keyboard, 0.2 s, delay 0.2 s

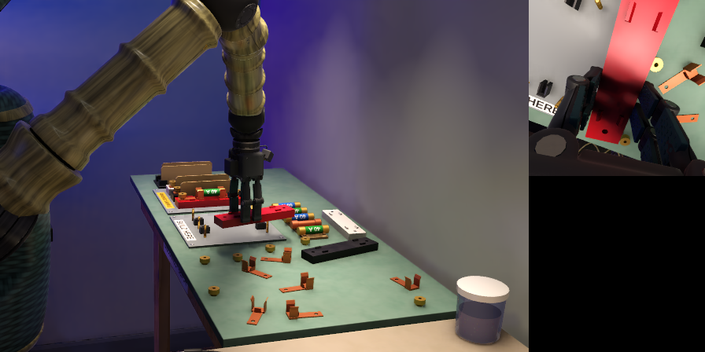R -27 531 1656, 1 100 -1, 49 -1 -87, 46. Base. Camera 621, 1 26 97, 100 -3 0

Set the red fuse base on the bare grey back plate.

> a14 f8 w15 e3 x5
